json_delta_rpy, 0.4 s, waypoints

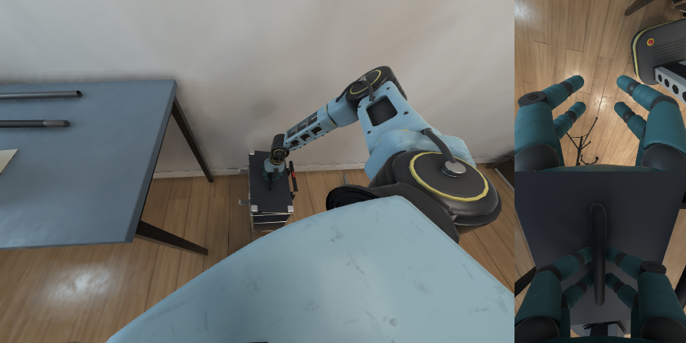R 405 -293 493, 5 10 -99, -48 -87 -11, 8, tips 19 -13 131, 19 12 131, -19 12 131, -19 -13 132. L 219 465 915, 0 -1 -100, -28 -96 0, 37, tips 19 26 132, 19 -26 131, -19 -26 131, -19 26 131. Base. Head -32 60. Camera 109 -35 1204, 42 -27 -87, -53 -85 0

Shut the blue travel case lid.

{"right": {"position": {"x": 3.7, "y": 7.4, "z": -10.8}, "rotation": {"roll": -3.4, "pitch": 2.0, "yaw": 0.1}, "grip": 0.05, "thumb": {"thumb_x": 0.0, "thumb_y": 2.3, "thumb_z": -0.6}, "index": {"index_x": 0.0, "index_y": 0.2, "index_z": 0.1}, "ring": {"ring_x": 0.0, "ring_y": 4.1, "ring_z": -2.1}}, "left": {"position": {"x": -0.1, "y": -0.2, "z": 0.2}, "rotation": {"roll": -0.1, "pitch": 0.0, "yaw": 0.0}, "index": {"index_x": 0.0, "index_y": -0.3, "index_z": 0.1}, "middle": {"middle_x": 0.0, "middle_y": 0.5, "middle_z": 0.1}, "ring": {"ring_x": 0.0, "ring_y": -0.1, "ring_z": 0.1}}, "base": {"forward": 0.1, "left": -0.2, "turn_left": 0.0}}
